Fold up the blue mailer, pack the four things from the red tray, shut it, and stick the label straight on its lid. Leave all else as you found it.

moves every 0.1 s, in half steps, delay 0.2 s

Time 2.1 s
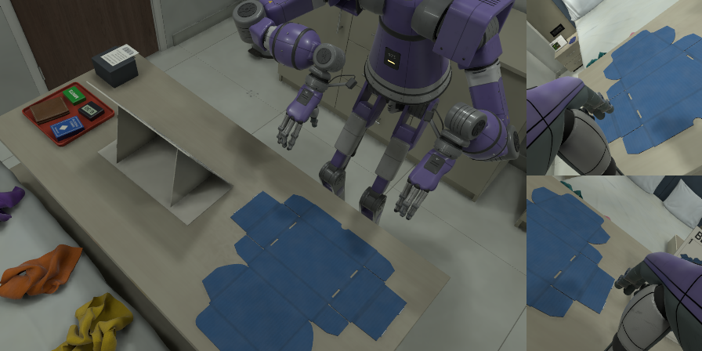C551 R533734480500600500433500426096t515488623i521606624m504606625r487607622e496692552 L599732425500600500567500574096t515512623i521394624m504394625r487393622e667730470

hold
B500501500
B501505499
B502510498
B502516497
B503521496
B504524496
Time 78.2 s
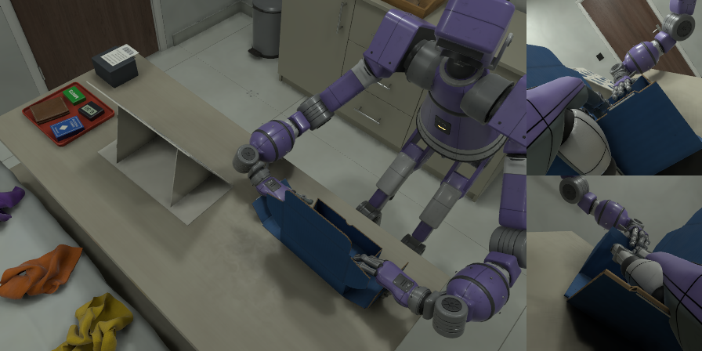C551 R529785443536584459557446438029t556604574i527642597m504654601r483645598e548754524 L575766389458581541558559443096t515511624i521394624m504394626r487393622e662748399

L489464511525500525500
L489470511527500527500t501498500
L489478511529500527500t501499500
Ri502492509 L489484511529500527500
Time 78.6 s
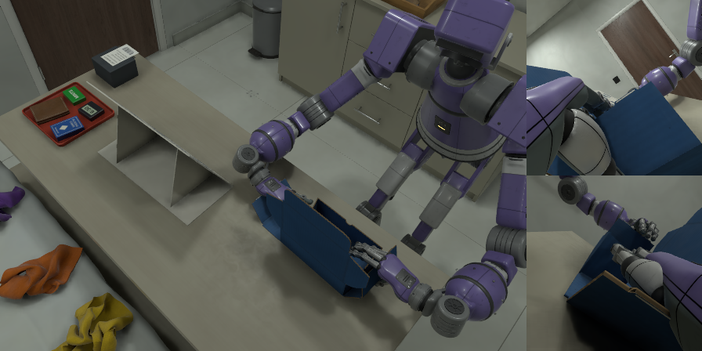C551 R529785443536584459557446438030t556604574i527642597m504654601r483644598e548754524 L572758392446567552548574453096t515510624i521394624m504394626r487393622e660751402

L491490507527500527500t501498501
Ri502491510 L493496505524500523500t501497501
L496500504513500513500
hold
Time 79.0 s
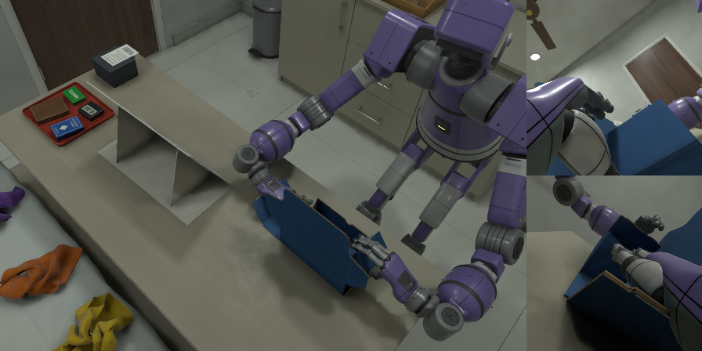C551 R529785443536584459557446438030t556604574i527644596m504654601r482644598e548754524 L570754394435543563531590470096t515512623i521394624m504394626r487393622e655755407

Lt501496501
Rr496495506
Lt501496501
Lt501495501
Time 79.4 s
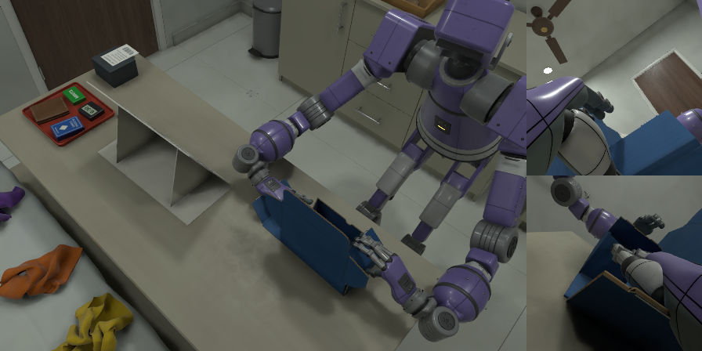C551 R529785443536584459557446438030t556604574i527644596m504654601r482645598e548754524 L570753394434539564528592473096t515512623i521394624m504394626r487393622e655755407

Rr496494506
Ri502490510r496495506 Lt501497500
Rr496494506
hold
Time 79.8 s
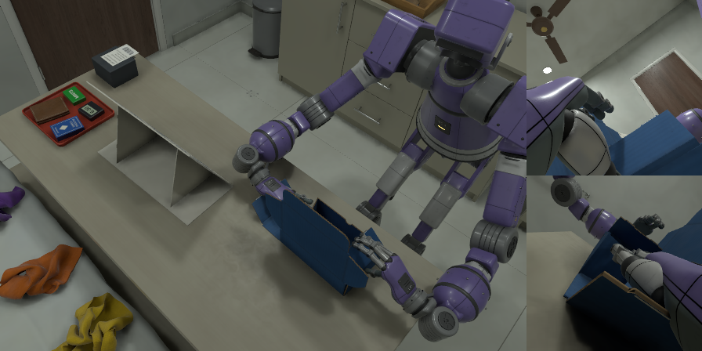C551 R528785443536584459557446439030t556604574i527644597m504654601r482646596e548754524 L570753394434539564528592473096t515510623i521394624m504394626r487393622e655755407

Ri502490510r497494507
Rr497493507 Lt500498501
Rr497493507 Li500501500m500511501r500507501
Rr498491508 Li500513503m500513501r499513503
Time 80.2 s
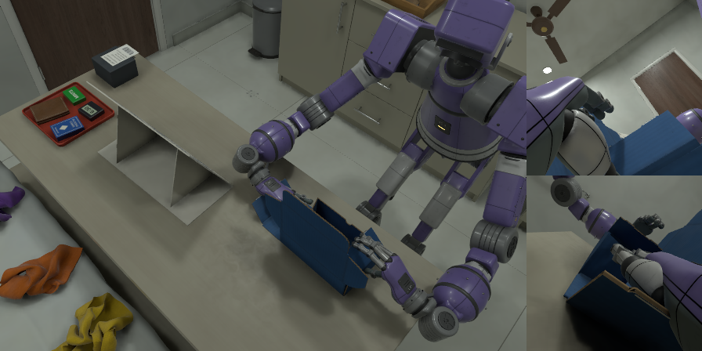C551 R528785443536584459557445439030t556604574i527643597m504654601r481647595e548754524 L570753394434539564528592473096t516510623i521394624m504394626r487393622e655755407

Li502513504m499513501r497514502
Rr498493507 Li503514503m498508502r496514502
Ri502491509r497495506 Li502514502m498507502r498514501
Li500514501m499508501r500513500
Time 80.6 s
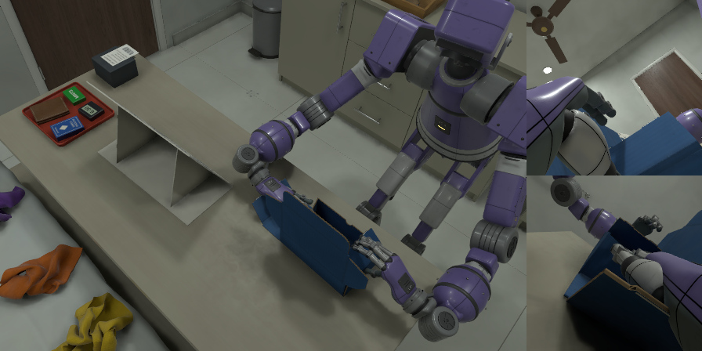C551 R528785443536584459557446438030t556604574i527643597m504654601r482643598e548754524 L570753394434539564528592473088t515511623i523407628m503409627r484409624e655755407

Rr498494506 Li499514500m500509501r501513499
Li499513499m501509500r501512499
Rr498494507 Li499513499m501509501r501510499
Rr498493507 Li499510499m501509500r502509499
